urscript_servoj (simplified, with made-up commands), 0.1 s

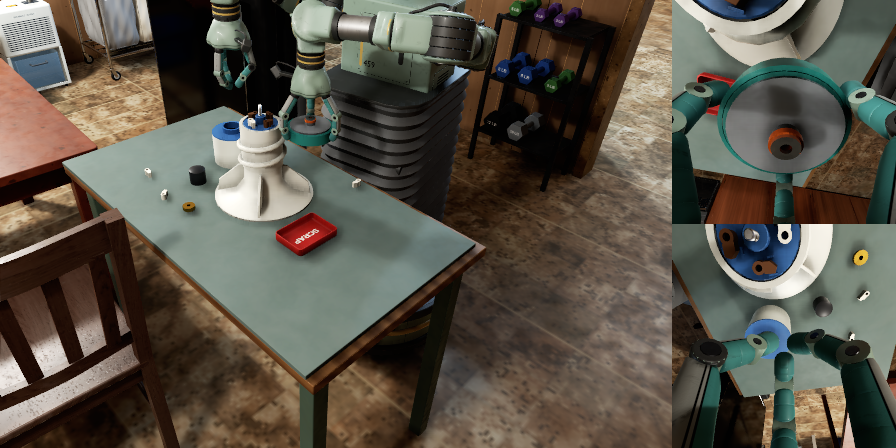R joints 123 39 -106 100 -101 112 -106, 471 -202 1035, 0 -1 -100, 62 -78 0, 9, tips 0 -14 144, 10 6 144, -10 6 144. L joints 111 15 -97 100 -103 103 -93, 443 4 969, 0 0 -100, -82 -57 0, 101, tips 0 60 147, 51 -28 147, -50 -29 147. Torso joints 271. Base. Camera 1353 663 1550, -67 -43 -61, -56 83 3
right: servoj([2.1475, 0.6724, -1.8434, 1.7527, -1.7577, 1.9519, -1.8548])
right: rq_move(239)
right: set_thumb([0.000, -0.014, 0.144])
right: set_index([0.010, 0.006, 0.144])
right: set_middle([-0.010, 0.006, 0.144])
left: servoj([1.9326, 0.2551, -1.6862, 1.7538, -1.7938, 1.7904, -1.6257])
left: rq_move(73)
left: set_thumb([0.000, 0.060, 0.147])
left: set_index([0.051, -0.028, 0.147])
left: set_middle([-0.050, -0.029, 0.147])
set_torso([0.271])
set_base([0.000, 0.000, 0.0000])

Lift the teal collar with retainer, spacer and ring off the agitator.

right: servoj([2.1134, 0.5493, -1.7974, 1.7204, -1.7368, 1.9236, -1.8107])
right: rq_move(240)
right: set_index([0.012, 0.007, 0.145])
right: set_middle([-0.012, 0.007, 0.145])
left: servoj([1.8570, 0.3743, -1.7287, 1.9241, -1.8648, 1.7170, -1.5446])
left: rq_move(100)
left: set_thumb([0.000, 0.045, 0.147])
left: set_index([0.032, -0.018, 0.146])
left: set_middle([-0.032, -0.017, 0.146])
set_base([0.000, 0.000, 0.0001])
